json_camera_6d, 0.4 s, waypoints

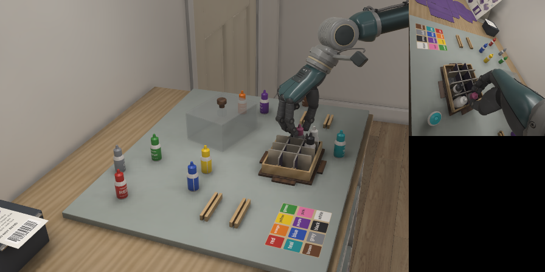R 215 -19 1081, 8 89 45, -93 24 -29, 18, tips 14 29 124, 24 62 125, 6 63 125, -10 42 58, -21 41 52. Base. Camera 596, -5 -87 -48
{"arm": {"position": [0.215, -0.019, 1.081], "rotation": [0.368, 0.397, -0.841, -0.926, 0.236, -0.294], "gripper": 0.018, "thumb": [0.014, 0.029, 0.124], "index": [0.024, 0.062, 0.125], "middle": [0.006, 0.063, 0.125], "ring": [-0.010, 0.042, 0.058], "little": [-0.021, 0.041, 0.052]}, "base": [0.000, 0.000, 0.000]}

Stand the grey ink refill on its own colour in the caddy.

{"arm": {"position": [0.214, -0.044, 1.066], "rotation": [0.368, 0.397, -0.841, -0.926, 0.236, -0.294], "gripper": 0.033, "thumb": [0.014, 0.022, 0.124], "index": [0.024, 0.071, 0.125], "middle": [0.007, 0.070, 0.125], "ring": [-0.010, 0.041, 0.064], "little": [-0.021, 0.039, 0.055]}, "base": [0.000, 0.000, 0.000]}
